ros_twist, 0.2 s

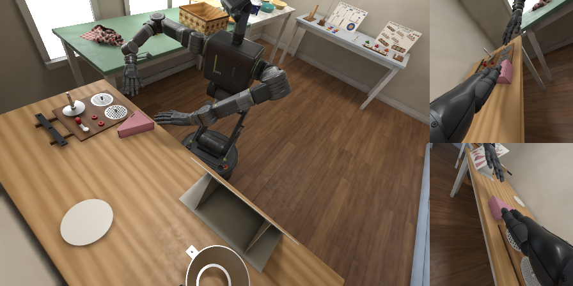R 365 -406 886, 19 16 -97, 73 64 24, 28, tips 55 104 74, 27 143 96, 5 150 106, -18 145 97, -40 123 85. L 484 -50 904, 2 -24 -97, -19 95 -24, 30, tips 55 -104 74, 27 -144 97, 4 -153 102, -18 -145 97, -40 -123 85. Base. Camera 1111 346 1676, -64 -18 -75, -46 87 18

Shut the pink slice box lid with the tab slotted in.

right_twist: {linear: {x: 0.002, y: -0.004, z: -0.003}, angular: {x: 0.00, y: 0.00, z: 0.00}}
right_gripper: {position: 0.028}
right_thumb: {thumb_x: 0.000, thumb_y: 0.000, thumb_z: 0.000}
right_index: {index_x: 0.000, index_y: 0.000, index_z: 0.000}
right_middle: {middle_x: 0.000, middle_y: 0.000, middle_z: 0.000}
right_ring: {ring_x: 0.000, ring_y: 0.000, ring_z: 0.000}
right_little: {little_x: 0.000, little_y: 0.000, little_z: 0.000}
left_twist: {linear: {x: 0.000, y: 0.000, z: 0.000}, angular: {x: 0.00, y: 0.00, z: 0.00}}
left_gripper: {position: 0.030}
left_thumb: {thumb_x: 0.000, thumb_y: 0.000, thumb_z: 0.000}
left_index: {index_x: 0.000, index_y: 0.000, index_z: 0.000}
left_middle: {middle_x: 0.000, middle_y: 0.000, middle_z: 0.000}
left_ring: {ring_x: 0.000, ring_y: 0.000, ring_z: 0.000}
left_little: {little_x: 0.000, little_y: 0.000, little_z: 0.000}
cmd_vel: {linear: {x: 0.000, y: 0.000}, angular: {z: 0.00}}
